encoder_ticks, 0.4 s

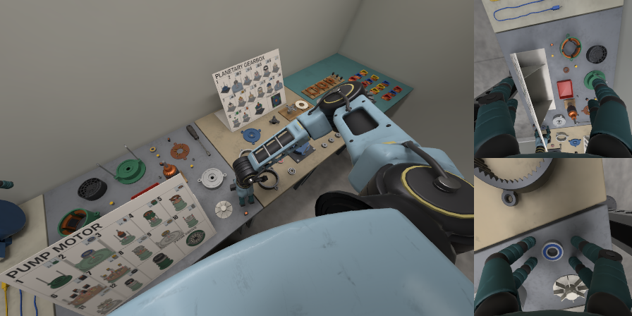R joints 77 41 -126 114 -123 55 97, 324 -159 15, 0 0 -100, -98 17 0, 51, tips 19 -33 131, 19 34 131, -19 33 132, -19 -33 131. L joints 136 82 -123 113 -80 100 29, 399 384 354, 0 0 -100, 100 0 0, 112, tips 19 66 131, 19 -66 131, -19 -66 131, -19 66 131. Torso joints 848. Base. Head -26 57. Camera 116 -29 685, 49 -24 -84, -43 -90 0
2925,2519,611,3347,653,2678,3147,51,19,-33,131,19,34,131,-19,33,132,-19,-33,131,3594,2986,652,3329,1139,3184,2382,112,19,66,131,19,-66,131,-19,-66,131,-19,66,131,848,0,0,2048,1755,2700

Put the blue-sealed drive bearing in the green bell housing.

2924,2518,611,3347,652,2678,3147,40,19,-27,131,19,29,132,-19,27,131,-19,-28,131,3594,2985,652,3329,1139,3183,2382,112,19,66,131,19,-66,131,-19,-66,131,-19,66,131,848,0,0,2048,1756,2700
